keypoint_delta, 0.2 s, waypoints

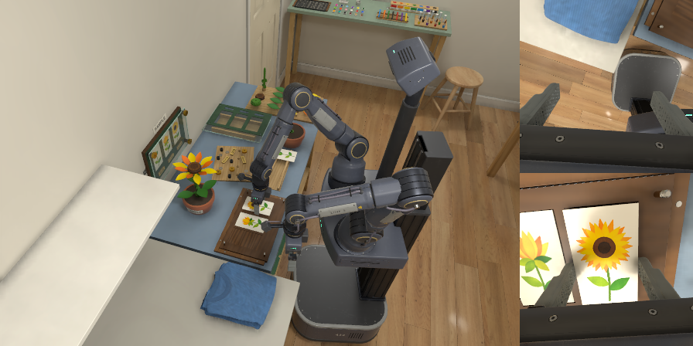R 29 1303 1061, 0 100 0, 30 0 95, 75. L 125 1081 686, 0 100 0, 4 0 100, 110. Base. Camera 1335, 2 72 69, 100 -2 0

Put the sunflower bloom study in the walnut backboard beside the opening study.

R499505501501499503499499495 L500500500500500500500500500 B500500500
